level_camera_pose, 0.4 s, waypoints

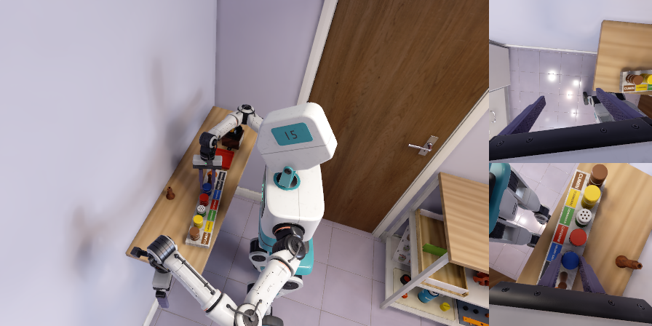R -69 1254 918, 1 97 -24, -100 0 -3, 42. L -154 1101 395, 0 100 0, 7 0 100, 128. Base. Camera 1335, 7 76 65, 100 -9 0
R483813480501597476400500497042 L461775349500600500507500600128 B500500500

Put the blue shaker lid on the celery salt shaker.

R483814480500597476400500497059
